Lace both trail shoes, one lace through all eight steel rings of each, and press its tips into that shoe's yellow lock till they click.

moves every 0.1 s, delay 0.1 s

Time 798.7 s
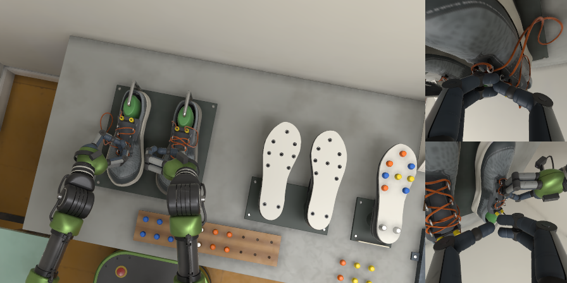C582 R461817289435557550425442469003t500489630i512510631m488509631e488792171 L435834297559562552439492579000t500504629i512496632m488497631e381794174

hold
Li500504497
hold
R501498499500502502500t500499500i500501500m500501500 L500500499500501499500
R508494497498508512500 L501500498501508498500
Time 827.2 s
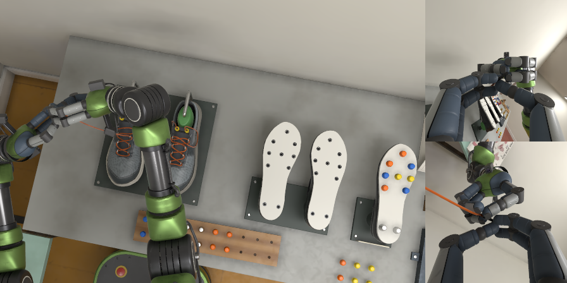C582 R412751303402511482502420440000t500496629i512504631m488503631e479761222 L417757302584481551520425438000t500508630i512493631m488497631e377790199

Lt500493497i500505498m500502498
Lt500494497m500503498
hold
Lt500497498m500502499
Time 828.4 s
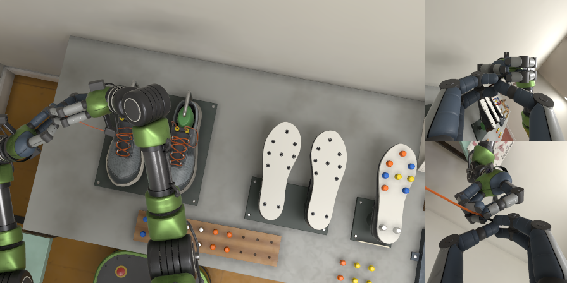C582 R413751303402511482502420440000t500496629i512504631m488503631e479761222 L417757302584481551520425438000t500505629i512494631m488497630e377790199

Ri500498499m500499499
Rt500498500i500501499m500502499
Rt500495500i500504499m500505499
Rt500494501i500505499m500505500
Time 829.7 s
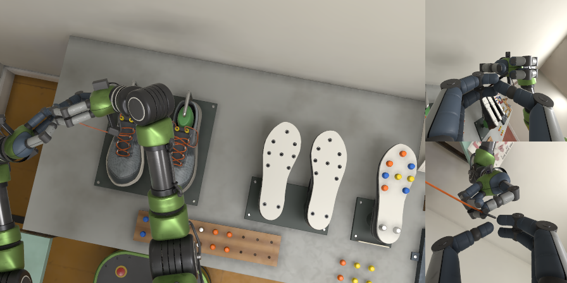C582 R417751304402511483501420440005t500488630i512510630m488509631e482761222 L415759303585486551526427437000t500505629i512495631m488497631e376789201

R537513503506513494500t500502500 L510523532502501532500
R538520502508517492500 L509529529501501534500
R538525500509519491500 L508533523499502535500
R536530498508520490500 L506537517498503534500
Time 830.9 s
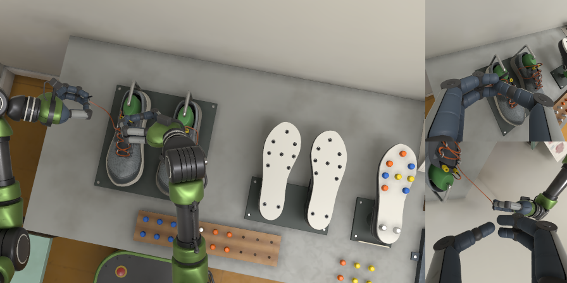C582 R450787303419542540442442442003t500490630i512510630m488509631e488786189 L419801321549579537573485434000t500505629i512495631m488497631e381776227

R522544491501513489500 L500541492496504535500
R520539492501512490500 L498539483497505535500
R518534492502511491500 L496537475498505534500m500503499
R514528493501509492500 L499535472499505531500t500497498
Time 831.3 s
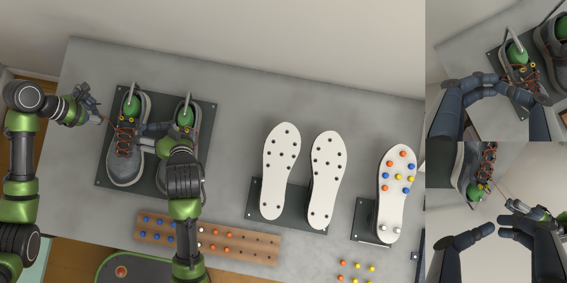C582 R458802301431551552427452451003t500490630i512510630m488509631e487789180 L418816318515594530570511430000t500504629i512495631m488497631e388775227

R511523494501507494500 L504536473499504525500m500503498
R508516496501505496500 L511533480500503517500i500504498
L514528486
L512519493
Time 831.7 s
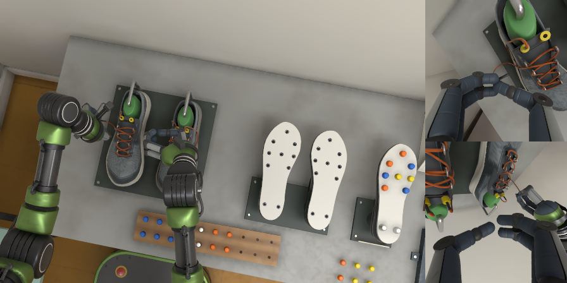C582 R462810300439555558420457457003t500490630i512510630m488509631e487790175 L420828309490595529561529426000t500504629i512495631m488497630e394778222

R500500499 L508510496
hold
hold
L500499499
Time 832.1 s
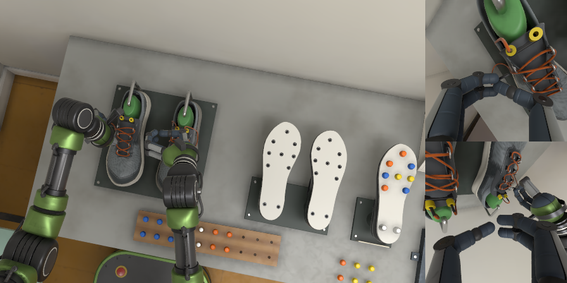C582 R462810300440555558420458457003t500490630i512510630m488509631e487790175 L422832308489595529561529426000t500504629i512495632m488497630e394778222

hold
hold
hold
R499500500 L499499500
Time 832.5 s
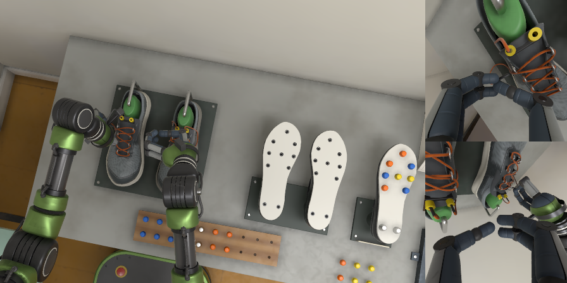C582 R462810300440555558420458457003t500490630i512510630m488509631e487790175 L422832308489595529561529426000t500504629i512495632m488497630e394778222

hold
L499499500
L499499500
hold
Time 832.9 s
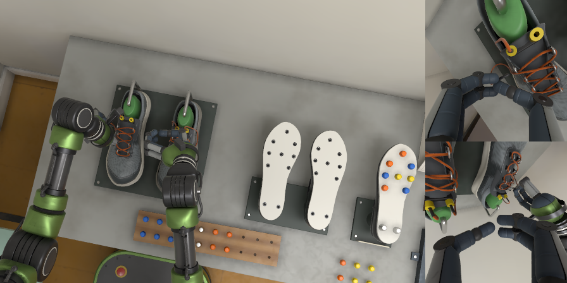C582 R462810300440555558420458457003t500490630i512510630m488509631e487790175 L422832309489595529561529426000t500504629i512495632m488497630e394778222

hold
L501499499502500498500
L502499499503500496500
L504499498503500496500
L505499498
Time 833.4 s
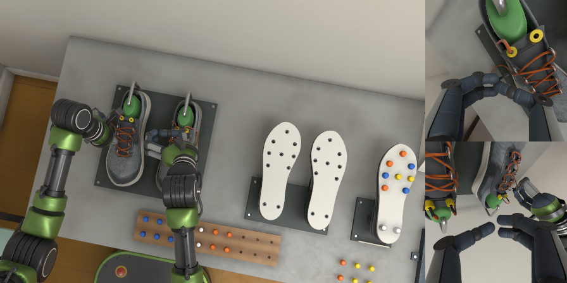C582 R462810300440555558420458457003t500490630i512510630m488509631e487790175 L423832309492595531562529427000t500504629i512495632m488497630e394779221

L507499498
L507499498
R500499499
hold
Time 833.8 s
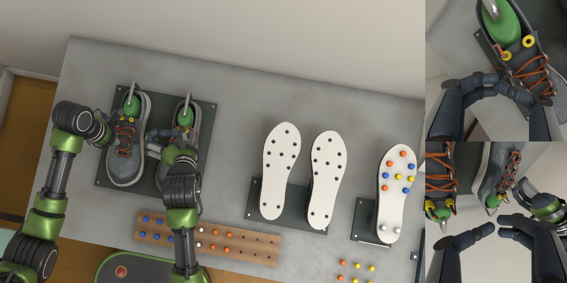C582 R462810300440555558420458457003t500490630i512510630m488509631e487790175 L425832309493595532562529427000t500504629i512495632m488497630e394779220

L501499499
hold
hold
L502500499499500495500
L504501498497501490500
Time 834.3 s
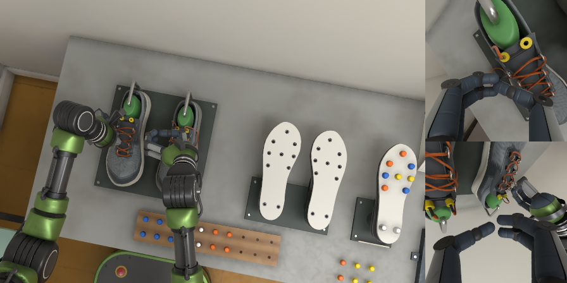C582 R462810300440555558420458457003t500490630i512510630m488509631e487790175 L425832309494595532562528427000t500504629i512495632m488497630e394779220

L505501498496502486500
L505501498496503485500
L505500498496503484500
L505500498496502484500
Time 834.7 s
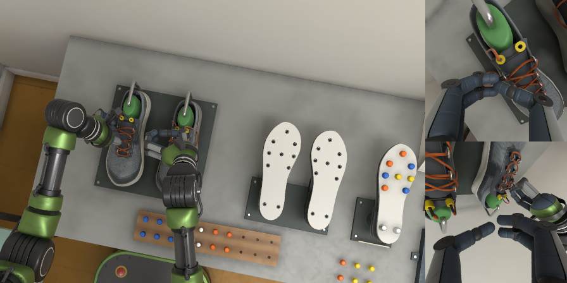C582 R462810300440555558420458457003t500490630i512510630m488509631e487790175 L428833308511596527564514424000t500504629i512495632m488497630e391779222

L504499498
L502499499499501494500
L501499499t500499499i500501498m500500499
Lt500503500i500498499m500497500
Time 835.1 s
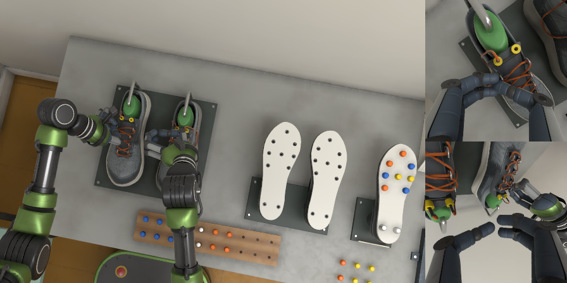C582 R462810300440555558420458457003t500490630i512510630m488509631e487790175 L429833308521595525564506423000t500504629i512495632m488497630e390779222

Lt500506500i500495499m500494500
Lt500507501
Lt500507502i500496500
Lt500506502i500498500
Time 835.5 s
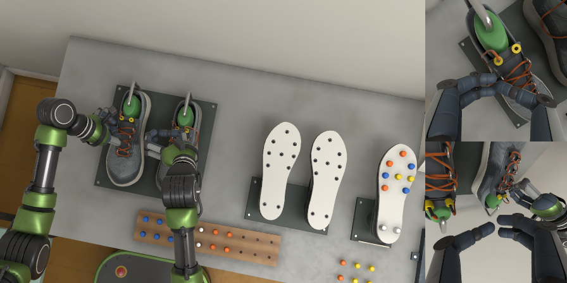C582 R462810300440555558420458457003t500490630i512510630m488509631e487790175 L428833308521594525564506423000t500508628i512491631m488491630e390778222

Lt500505502
Lt500505502
hold
L502499498
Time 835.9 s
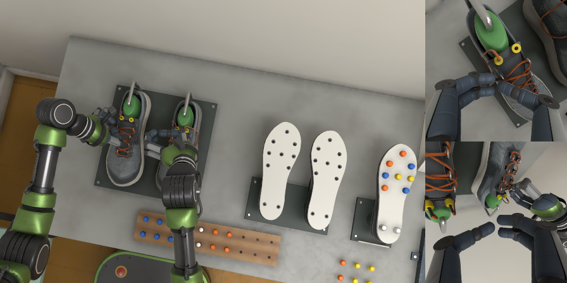C582 R462810300440555558420458457003t500490630i512510630m488509631e487790175 L428832308521594525564506423003t500511628i512490631m488491630e390778222

L500491496501500500500t500504503
L498483494504502500500
L498482493516508501500
L498486493529517503500t500498499
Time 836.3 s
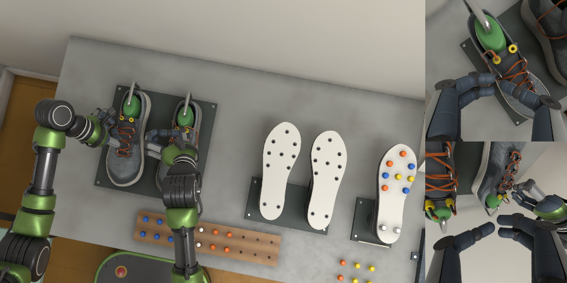C582 R462810300440555558420458457003t500490630i512510630m488509631e487790175 L428828307522593530562510422007t500514631i512490631m488491630e389781219

L500493493538524505500t500497498
L501496494540529508500
L502499496539532511500t500498499
L502500497537534514500
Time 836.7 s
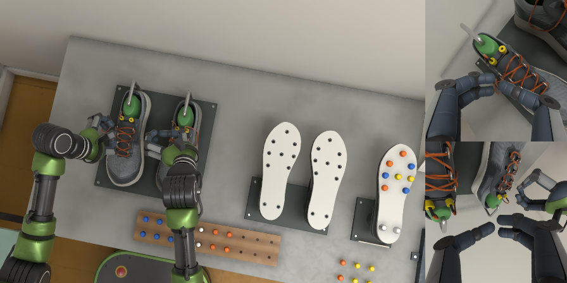C582 R462810300440555558420458457003t500490630i512510630m488509631e487790175 L429826306529574560533551421004t500512629i512490631m488491630e387788203

L502500498534536517500
L502499498532537520500
L502499499529537522500
L502499499527537524500
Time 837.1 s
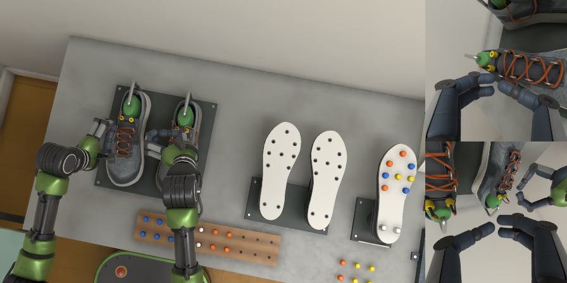C582 R462810300440555558420458457003t500490630i512510630m488509631e487790175 L429826306543557570487581442003t500511629i512490631m488491630e386791194

L502499499525537525500
L502498499524537527500
L502498499522537529500
L502498500521537530500
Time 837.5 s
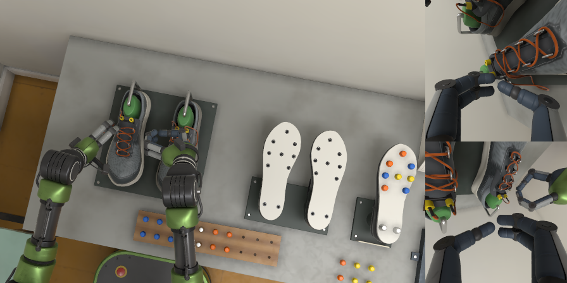C582 R462810300440555558420458457003t500490630i512510630m488509631e487790175 L430826306556554563443580482003t500511629i512490631m488491630e386791191

L503498500519537532500
L503498500518536533500
L503497500517536534500
L503497500516535535500
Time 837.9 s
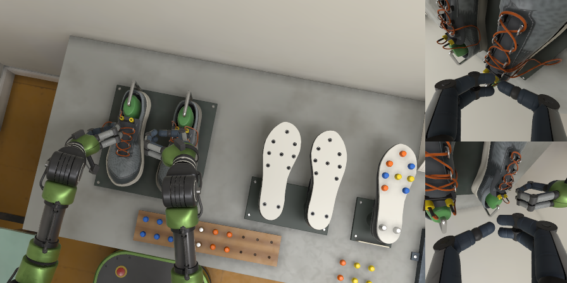C582 R462810300440555558420458457003t500490630i512510630m488509631e487790175 L431825306558564550419552527003t500511629i512490631m488491630e387791192

L504497500514534536500
L504498499513532536500
L505501500511528533500
L505504502509522526500
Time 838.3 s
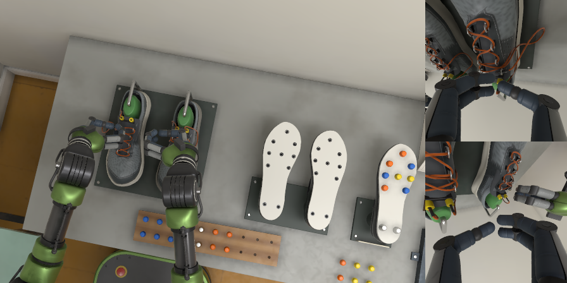C582 R462810300440555558420458457003t500490630i512510630m488509631e487790175 L432825306545580540424510564003t500511629i512490631m488491630e389791193

L504504502505513516500
L502502501503506508500
hold
hold
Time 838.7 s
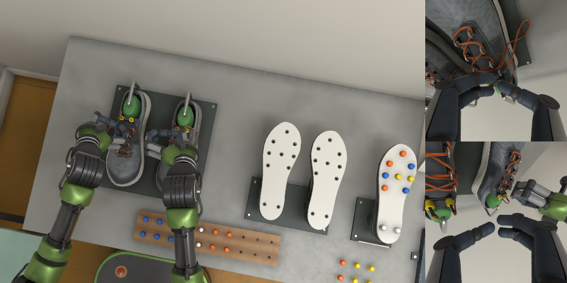C582 R462810300440555558420458457003t500490630i512510630m488509631e487790175 L433827307537584539431496573003t500511629i512490631m488491630e390791194

hold
L501503500499504497500
L502508501499507495500
L503511502499507495500
L504510502
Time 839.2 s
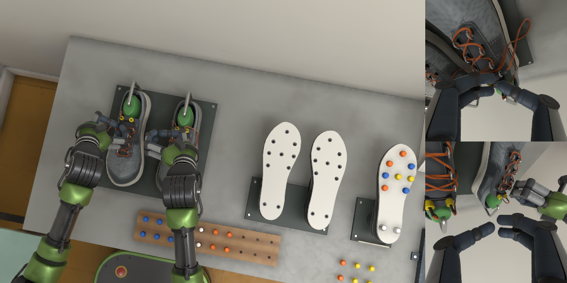C582 R462810300440555558420458457003t500490630i512510630m488509631e487790175 L434828307542583537435499576003t500511629i512490631m488491630e389791194

L503507501
hold
hold
hold
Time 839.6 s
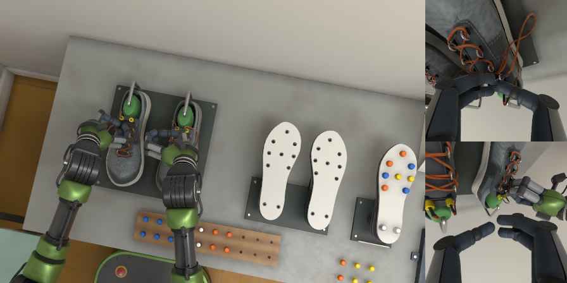C582 R462810300440555558420458457003t500490630i512510630m488509631e487790175 L435830308544582536437500577002t500510628i512490631m488491630e389790195

Lt500496501i500505500m500505500
hold
Li500505500
Lt500496501m500505500
Lt500496500i500500499m500505500
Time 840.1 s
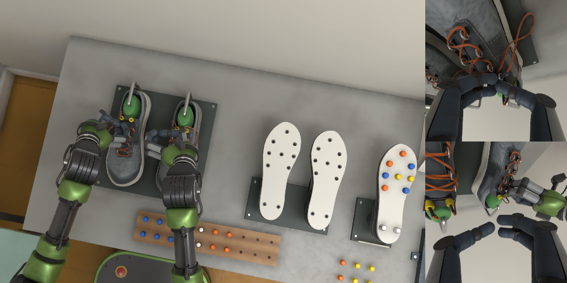C582 R462810300440555558420458457003t500490630i512510630m488509631e487790175 L435830308544582536437500577000t500507629i512494631m488495631e389790195

Lt500496500
Lt500499499i500502499m500501499
L499502498t500497498i500505498m500503497
Lt500497497i500506498m500504497
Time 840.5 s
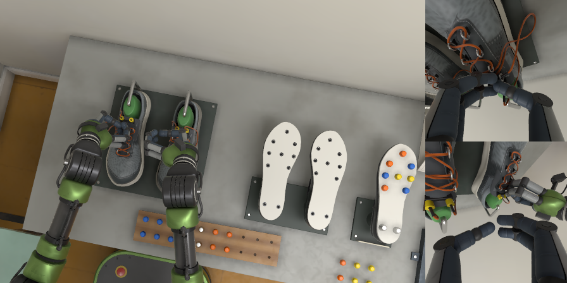C582 R462810300440555558420458457003t500490630i512510630m488509631e487790175 L435830308544582536437500578000t500504629i512493631m488496632e390790195

Lt500497498
Lm500503498
hold
hold
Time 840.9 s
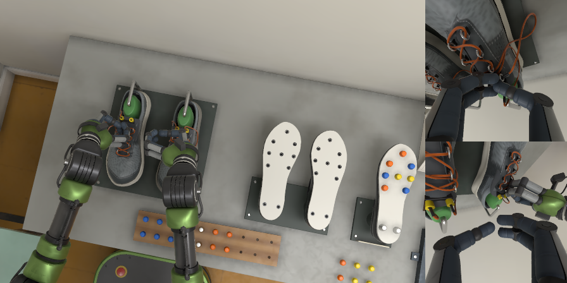C582 R462810300440555558420458457003t500490630i512510630m488509631e487790175 L435830308544582536437500578000t500504628i512495631m488497631e390790195

Li500503498
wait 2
L500501498
L501500497
L503500497
L503499497
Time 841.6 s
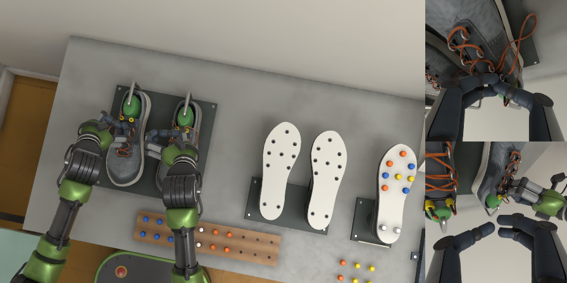C582 R462810300440555558420458457003t500490630i512510630m488509631e487790175 L436830308544583536437500577000t500504628i512495631m488497630e390790195

Lt500498499
Lt500499500i500502499m500502500
L501499499
Lm500502499
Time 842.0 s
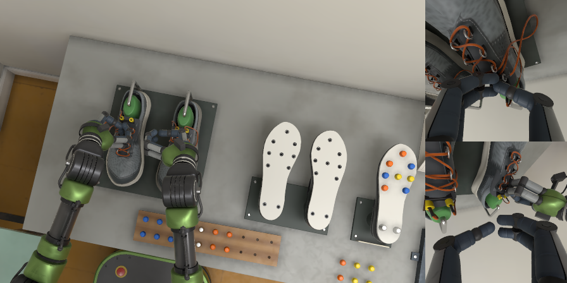C582 R462810300440555558420458457003t500490630i512510630m488509631e487790175 L436830308544583536437500577000t500504629i512496631m488497631e390790194

hold
R501499498499501502500t500499500i500501500m500501500 L501499499500500499500
R507495497496506514500 L505497499499498496500
R514490496494511527500 L510495498497496491500
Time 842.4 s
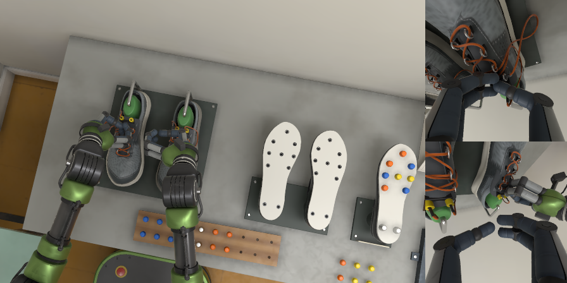C582 R462810300440554558420456458004t500489630i512510630m488510631e487790175 L437830308544582536437501577000t500504629i512496631m488497631e390790195

R519487495492514537500 L515491496496498485500
R521486494491515541500 L518488495495500480500
R520486493490516542500 L516483494495503475500
R519486493490516543500 L513479494495504471500
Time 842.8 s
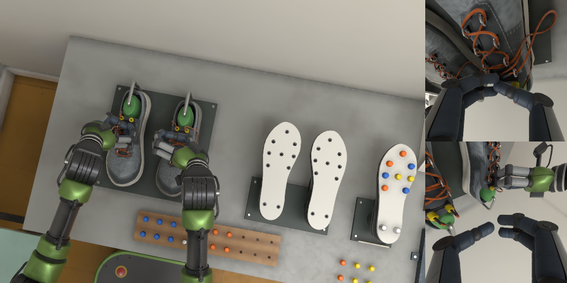C582 R468806299431533564441423476005t500489630i512511630m488510631e491791173 L442827307558575533436516576000t500504629i512496631m488497631e389790195

R518485493490516542500 L511473493495505469500
R517485493490515542500 L509467492494506468500
R515485493489514542500 L507460492493508468500
R513486492487513542500 L504455492492510469500
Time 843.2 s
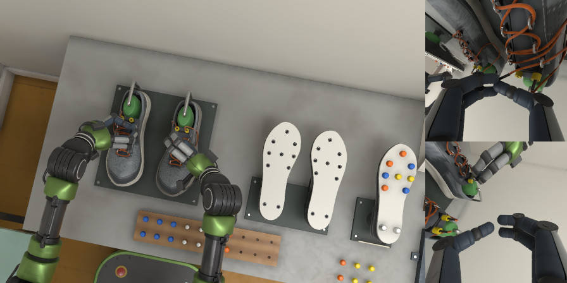C582 R475800297434508575483402496005t500489630i512511630m488510631e493792170 L447818304582551525451541577000t500504629i512496631m488497631e386791194

R511485491486511542500 L502450492491514472500
R508485489485509542500 L500445492490519475500t500498499i500503498
R504485488484507543500 L502441490490524481500t500497499
R502485488483505542500 L506437489491528487500t500497498m500503498
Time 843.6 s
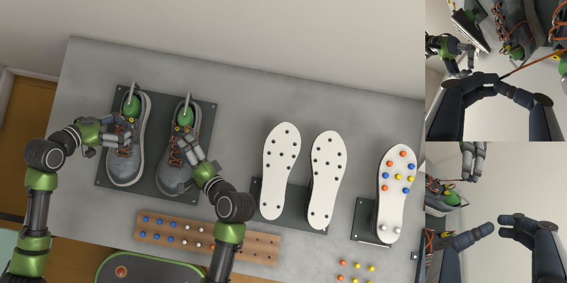C582 R479795294446492584533406512005t500489630i512511630m488510631e493792166 L448800302597523505481561577000t500504629i512496631m488497631e384789202

R499485487482503542500 L513437487493530494500
R496485485482500542500 L518438487495529499500
R493485484481498542500 L520444487497525502500
R490485483481496542500 L519450488497518502500
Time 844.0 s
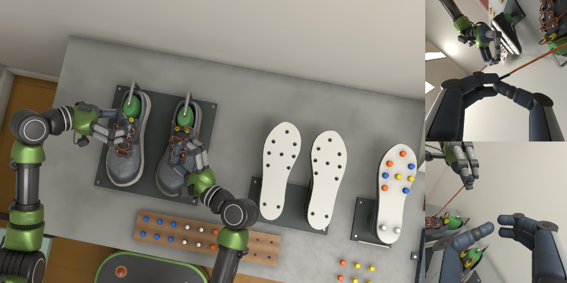C582 R478790290454487588574439529005t500489630i512511630m488510631e492793163 L452779297595515471512567573000t500504629i512495631m488497631e387781219

R488486483481494541500 L515459489498511502500t500498499m500502499
R485486482482492541500 L511469491499506501500i500502498
R484486482482491541500
R483486481482490541500 L501496499
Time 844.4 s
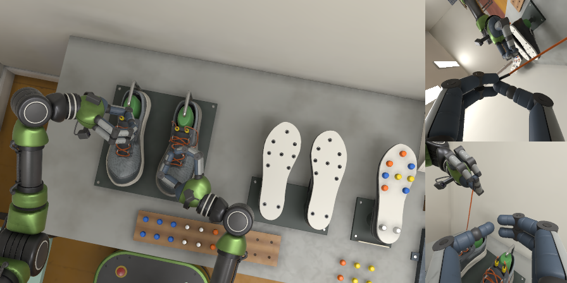C582 R474785285455486588589489543005t500489630i512511630m488510631e491793159 L457766294590516459520569570000t500504629i512495631m488497631e390776225

R484486482482490541500 L499502500
R483486483482490541500
R481486486481491541500
R479485493482491540500
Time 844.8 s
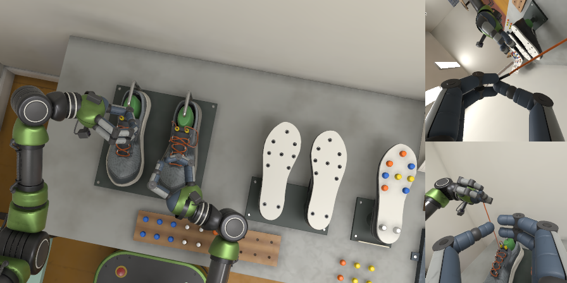C582 R469780279453484587577541549005t500489630i512511630m488510631e489794154 L457766294589516458520569569000t500504629i512495631m488497631e390776225

R475485508486493531500
R473486524491495521500
R476488532496498511500
R481491530
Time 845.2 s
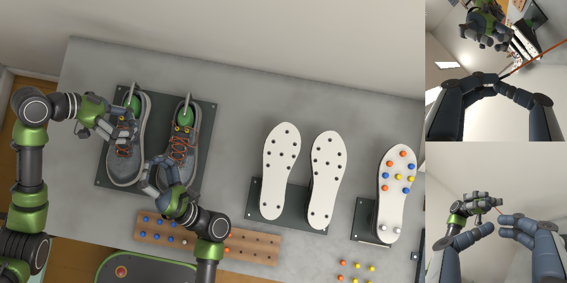C582 R460776282451482586553572545005t500489630i512511630m488510631e489793158 L457766294590516458520569570000t500504629i512495631m488497631e390776225

R488494519500500501500
hold
hold
L500499498
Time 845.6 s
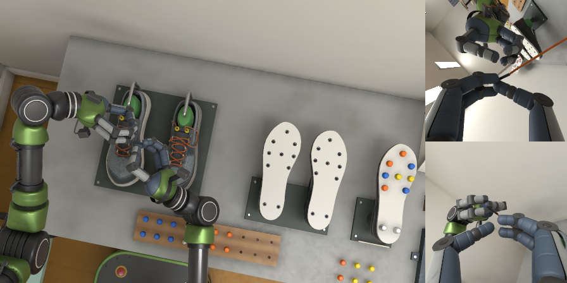C582 R456774289452482586551574545005t500489630i512511630m488510631e489793162 L457766294590516458520569569000t500504629i512495631m488497631e390776225

hold
hold
hold
R500499504504495498500
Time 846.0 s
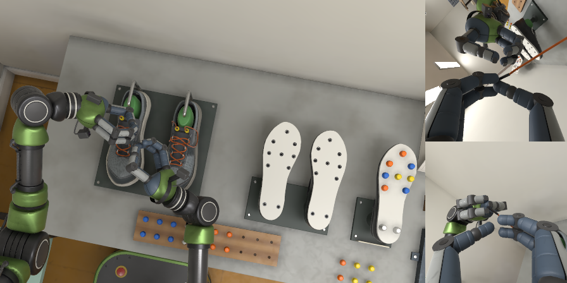C582 R456774289452482586551574545005t500489630i512511630m488510631e489793162 L457766294590516458520569569000t500504629i512495631m488497631e390776225

R499498508508491496500
R498498511511488495500
R497498512511489495500
R495497512508492496500
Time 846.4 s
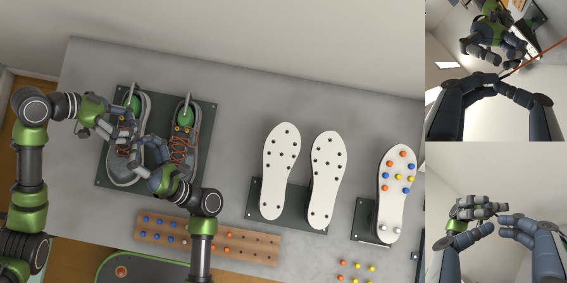C582 R455773291443476579549567556005t500489630i512511630m488510631e490791173 L457766294590516458520569570000t500504629i512495631m488497631e390776225

R493496510
R494496506
hold
hold
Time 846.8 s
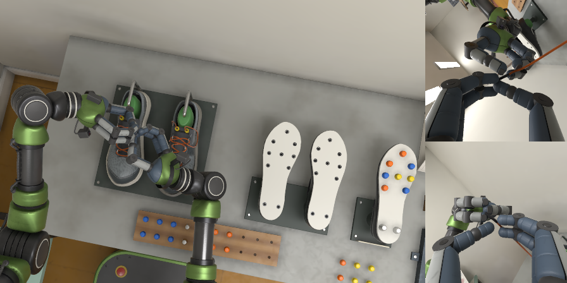C582 R453773295438474574547563562005t500489630i512511630m488510631e491790178 L457766294590516458520569570000t500504629i512495631m488497631e390777225

Rt500504500i500496500m500496500
Rt500505500i500495500m500495500
Rt500505500m500495500
Rt500505500i500495500m500495500
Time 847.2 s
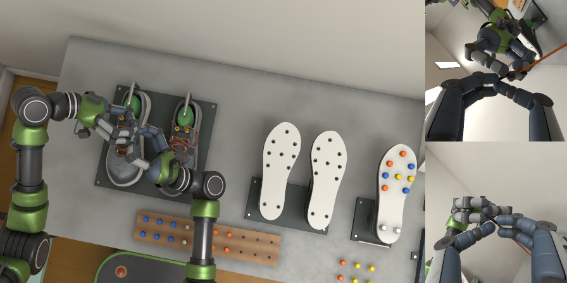C582 R453772295438474574547563562000t500492630i512507630m488507631e491790178 L457766294590516458520569569000t500504629i512495631m488497631e390776225

Rt500501500i500499500m500495500
Rm500495500
Rt500503498i500498499m500499499
Rt500505497i500496498m500498498
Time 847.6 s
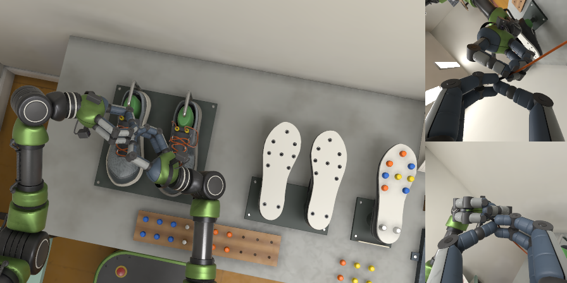C582 R453772295438474574547563562000t500493630i512507631m488503631e491790178 L457766294590516458520569570000t500504629i512495631m488497631e390776225

hold
hold
hold
Lt500499500
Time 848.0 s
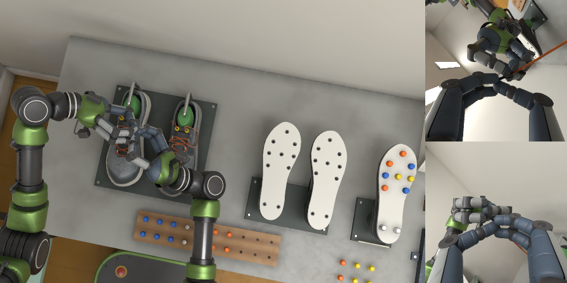C582 R453772295438474574547563562000t500495629i512506631m488503630e491790178 L457766294590516458520569570000t500504629i512495631m488497631e390776225

Lt500502500i500499499m500498499
Lt500505501i500496500m500495500
Lt500506501i500495500m500494500
Lt500506501i500496499
